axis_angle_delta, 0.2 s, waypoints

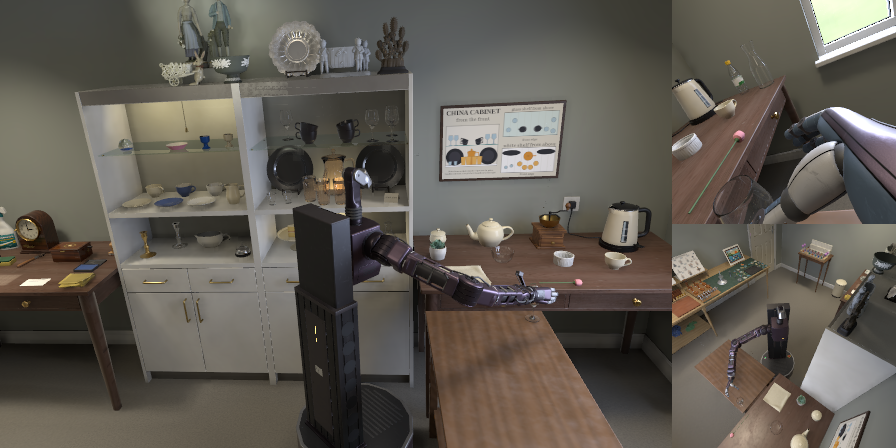R 592 -477 861, 74 53 -41, 58 -81 1, 81, tips 13 -11 103, 17 90 104, 3 91 105, -11 91 102, -23 88 85. Base. Camera -1007 -1289 1790, 57 75 -35, 78 -62 -6

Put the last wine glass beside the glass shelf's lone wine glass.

position: -0.2 0.1 -3.5; rotation: 0.79 -0.19 0.58 1.1; thumb: 0.0 0.0 0.0; ring: 0.0 -0.1 0.0; little: -0.1 0.0 0.0
base: 0.0 0.0 0.0
